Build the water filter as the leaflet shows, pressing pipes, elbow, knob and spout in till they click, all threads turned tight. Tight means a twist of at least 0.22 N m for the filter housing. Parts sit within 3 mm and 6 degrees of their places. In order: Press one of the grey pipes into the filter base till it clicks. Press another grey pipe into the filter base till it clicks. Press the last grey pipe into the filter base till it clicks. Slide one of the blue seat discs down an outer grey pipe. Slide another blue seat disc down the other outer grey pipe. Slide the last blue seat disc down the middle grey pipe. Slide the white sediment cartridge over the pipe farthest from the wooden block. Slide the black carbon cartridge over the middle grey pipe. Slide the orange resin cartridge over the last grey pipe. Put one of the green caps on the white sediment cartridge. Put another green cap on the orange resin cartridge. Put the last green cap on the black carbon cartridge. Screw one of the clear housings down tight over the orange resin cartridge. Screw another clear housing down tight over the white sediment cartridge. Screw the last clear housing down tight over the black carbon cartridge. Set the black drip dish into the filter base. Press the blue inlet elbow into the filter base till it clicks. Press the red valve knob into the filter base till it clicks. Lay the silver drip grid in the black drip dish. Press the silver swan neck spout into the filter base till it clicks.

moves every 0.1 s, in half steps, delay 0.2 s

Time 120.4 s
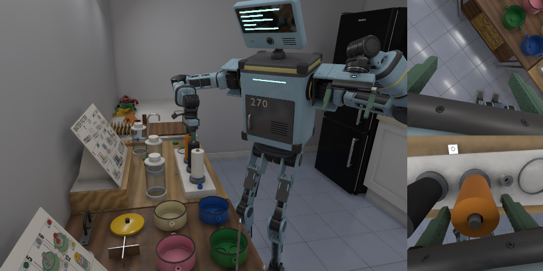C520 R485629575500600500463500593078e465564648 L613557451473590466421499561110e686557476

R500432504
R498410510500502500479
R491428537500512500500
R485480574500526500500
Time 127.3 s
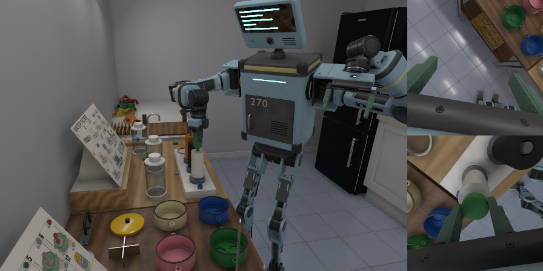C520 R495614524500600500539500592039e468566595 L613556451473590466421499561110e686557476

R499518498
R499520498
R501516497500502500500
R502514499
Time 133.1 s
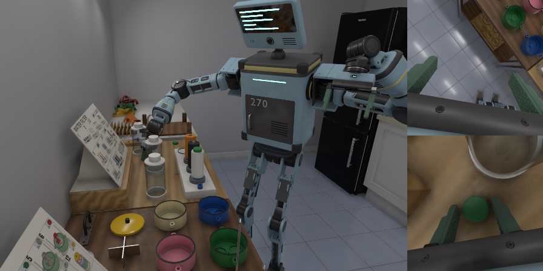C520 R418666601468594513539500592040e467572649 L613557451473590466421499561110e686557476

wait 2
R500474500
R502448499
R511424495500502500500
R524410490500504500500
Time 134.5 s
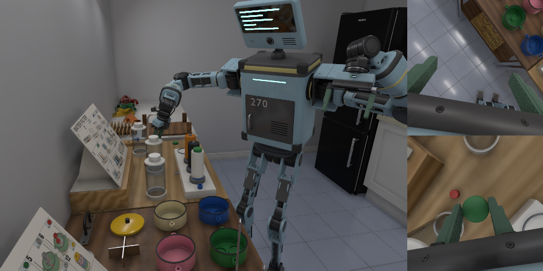C520 R441630592470594516547501588039e467561657 L613557451473590466421499561110e686557476

R587450465502510499500
R585448465501510497500
R585450465499510498500
R586450467500510500500
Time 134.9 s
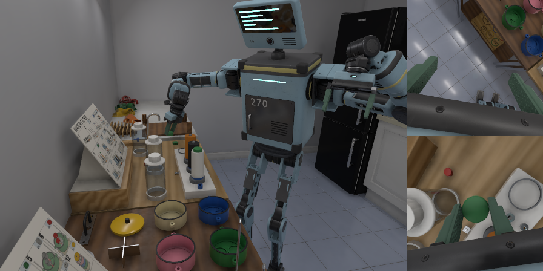C520 R460619585471594518554500584039e465560649 L613557451473590466421500561110e686557476

R586460467502510499500e485494427
R580476468501510497500e487480426
R554506478e493482448
R524532490500504500500e498498477
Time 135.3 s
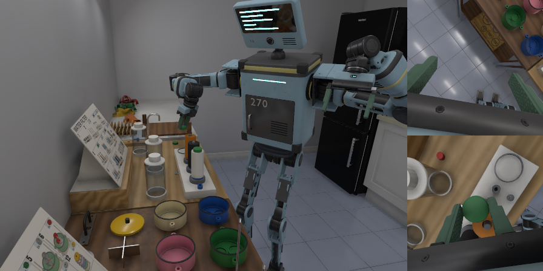C520 R476610579472594520559501580039e462560639 L613556451473590466421500561110e686557476

R505526497
R500510500
R500502500
hold
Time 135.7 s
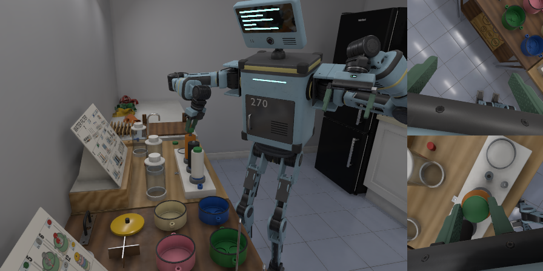C520 R483613576473594521562500578039e461558632 L613556451473590466421500561110e686557476

R500502500
R500508500
R501516497501500497500
R501518497
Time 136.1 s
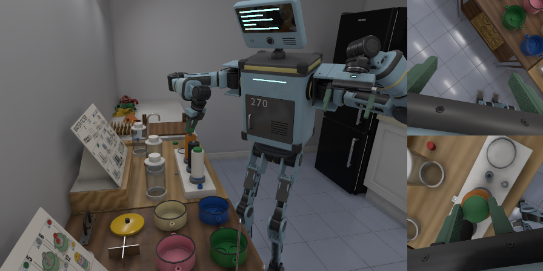C520 R483613576473594521562500578039e461559632 L613557451473590466421499561110e686557476

R502518499
R502516499
R500512500
R500508500
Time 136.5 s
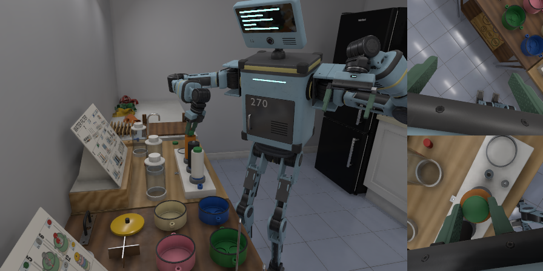C520 R484617576474594522562499578039e461560631 L613557451473590466421499561110e686557476

hold
hold
R500502500500500500518
hold
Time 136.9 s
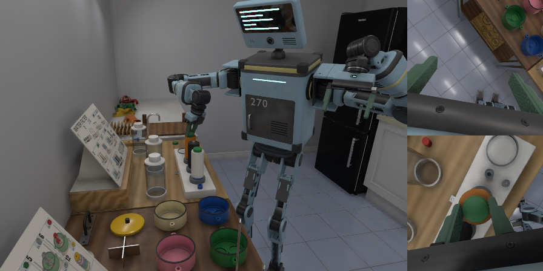C520 R484618576474594522562499578039e461561631 L613557451473590466421499561110e686557476

hold
hold
R500486500
R500462500
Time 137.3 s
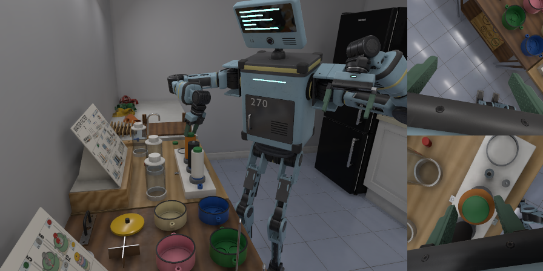C520 R484619576474594522562499578057e461561631 L613557451473590466421499561110e686557476

R495446513499500498500e498460519
R489442537496502497500e502454550
R482466560496506495500e510474586
R476508578495506494500
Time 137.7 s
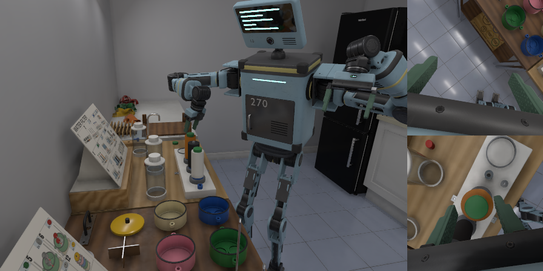C520 R483612577474594521562499578057e461557633 L613557451473590466421499561110e686557476

R472538589494506492500
R471550592494508492500
R471546587495508494500
R472546589495506494500
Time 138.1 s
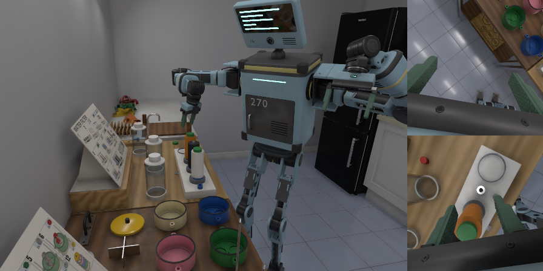C520 R479612592479596518565500576057e466554655 L613557451473590466421499561110e686557476

R472546589493506495500
R472546589493508495500
R472548589495508494500
R471546587494506492500
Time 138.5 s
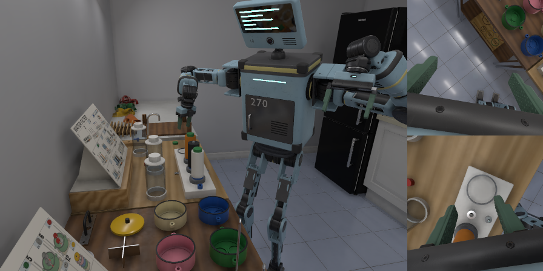C520 R472623614486598514570500571057e483551683 L613557451473590466421499561110e686557476

R470546590492506493500e562480550
R472546589493508495500e556488542
R473546586493508495500e546490531
R473546586493508495500e538490524
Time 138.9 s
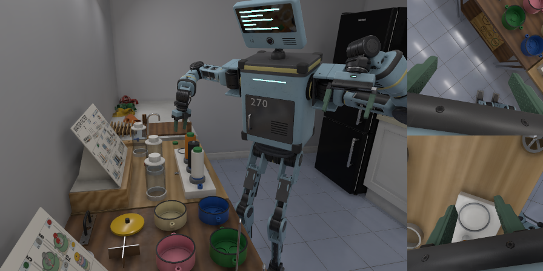C520 R465633633492599509574500567057e496547694 L613556451473590466421499561110e686557476

R472546589493508495500e531492518
R473544586493506495500e521496512
R474552584493506495500e510502506
R477560571494506496500e495512498
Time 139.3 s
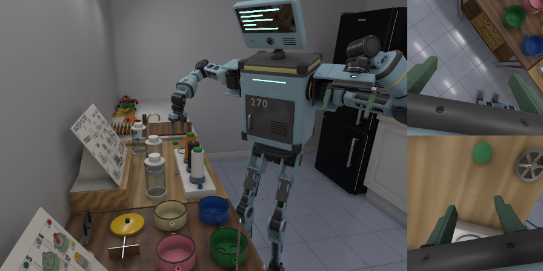C520 R460642649496600505577500563057e502545698 L613556451473590466421499561110e686557476

R482562551496504497500
R491554527
R497536508
R501516502500500500500
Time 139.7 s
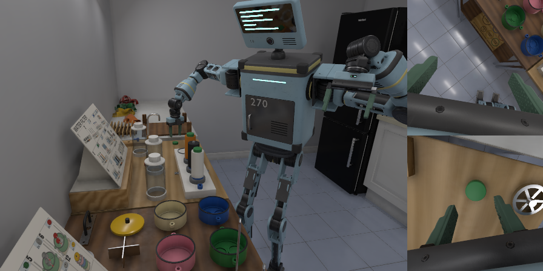C520 R455656666500600500580500560057e500548696 L613557451473590466421499561110e686557476

R500504500
hold
hold
R503514496
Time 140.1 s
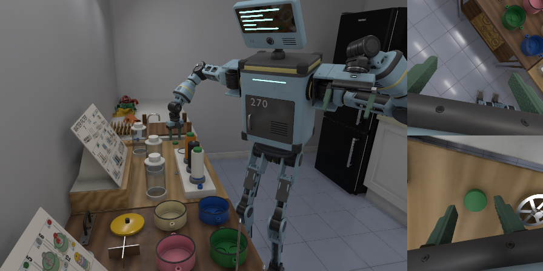C520 R455659666500600500580500560057e498548696 L613557451473590466421499561110e686557476

R504530494
R502534495
R499530498
R500518500
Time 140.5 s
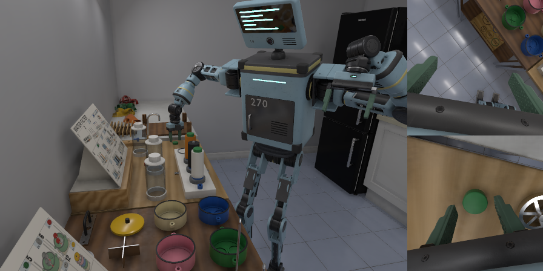C520 R455664665500600500580500560057e495550693 L613557451473590466421499561110e686557476

Re504506503
hold
R500500500498500501476
hold
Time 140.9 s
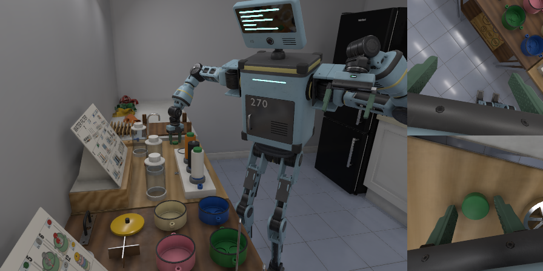C520 R455667665500600500580500560057e494551692 L613557451473590466421499561110e686557476

hold
hold
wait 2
R502474499
R502444495
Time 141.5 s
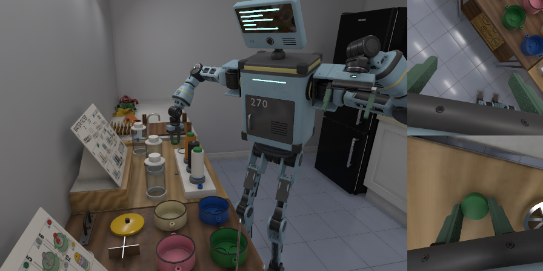C520 R455667665499600499580501560039e494551693 L613557451473590466421499561110e686557476

R506420484
R511406468e543476526
R515408448e533482517
R520420431499502498500e514488506
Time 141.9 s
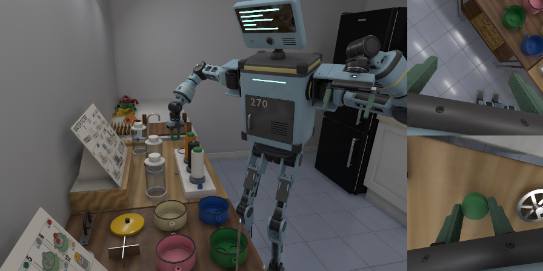C520 R456656664499600499580501560039e500547697 L613556451473590466421500561110e686557476

R525438414e496496497
R527448405e482504491
R529454399
R529454399
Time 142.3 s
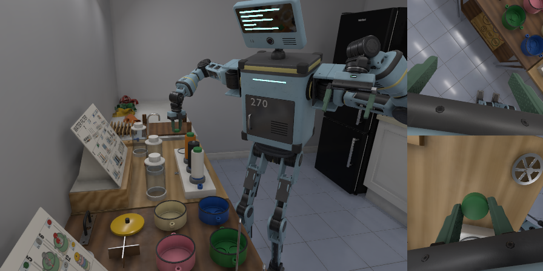C520 R461637647500600500580500560039e503545698 L613557451473590466421500561110e686557476

R529458399
R529456399
R529456399
R529456399
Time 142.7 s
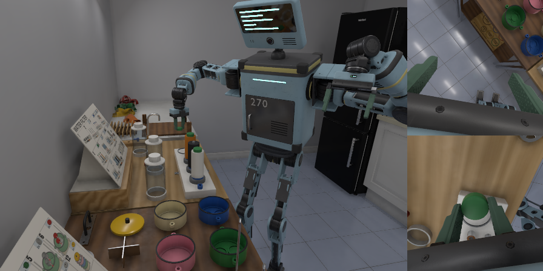C520 R466629628500600500580500560039e496546694 L613557451473590466421500561110e686557476

R530458401
R528458402
R530458401
R530456401
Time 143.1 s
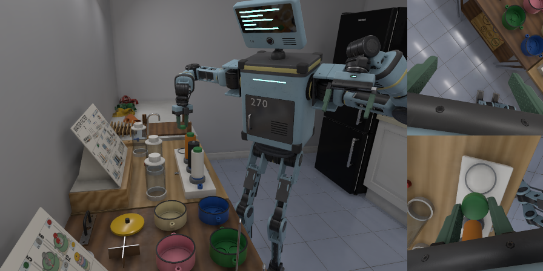C520 R474618604500600500580500560039e479551678 L613557451473590466421500561110e686557476

R530456401
R530458401e450500393
R530458401
R529456399
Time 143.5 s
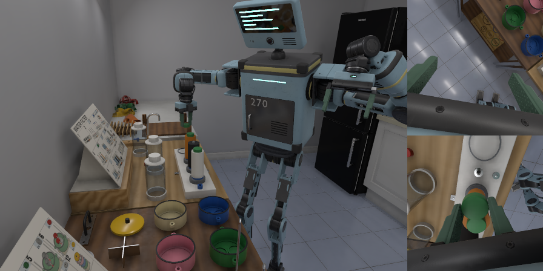C520 R479610586500600500580500560039e469554662 L613557451473590466421500561110e686557476

R531466398
R530480401
R526520416499500498500
R518558436e501520433
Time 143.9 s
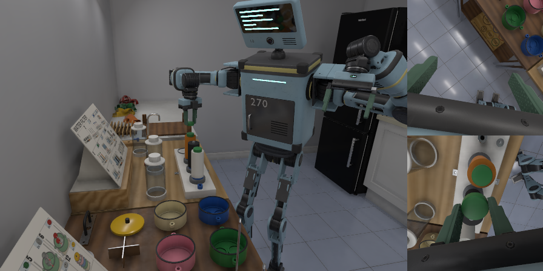C520 R486601564500600500580500560039e461553636 L613557451473590466421500561110e686557476

R509570464
R503558488
R500534500
hold
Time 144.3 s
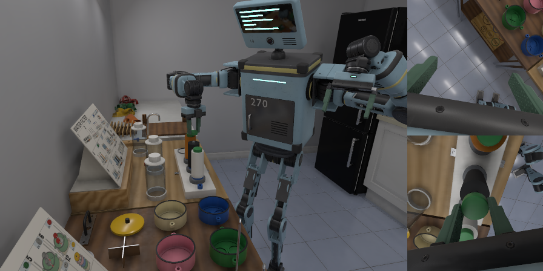C520 R490611549501600500580499560039e461558621 L613557451473590466421500561110e686557476

hold
hold
R500510500
R499518498503500501500
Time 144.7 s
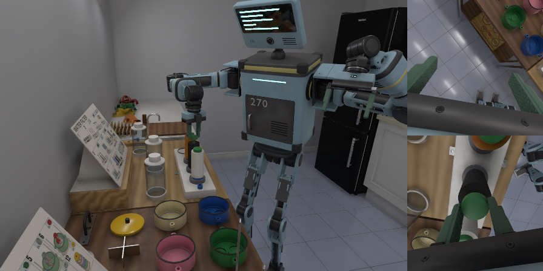C520 R490614550501600500580499560039e461558621 L613556451473590466421499561110e686557476

R499520498
R500516500
R500516500
R500514500
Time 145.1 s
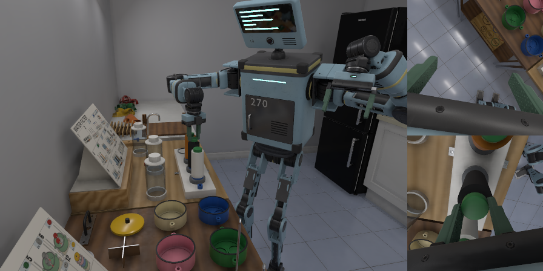C520 R490617549500600501580499560039e461559620 L613557451473590466421499561110e686557476

R500508500
hold
hold
R500504500500500500518
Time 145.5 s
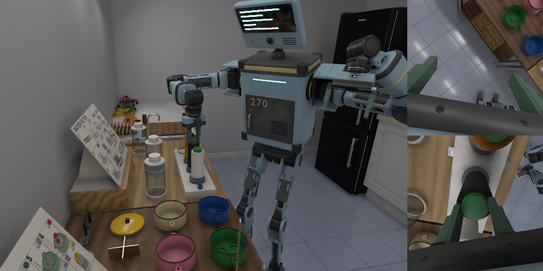C520 R490619549500600501580499560039e461561620 L613557451473590466421499561110e686557476

hold
hold
hold
R500484500
R500460500
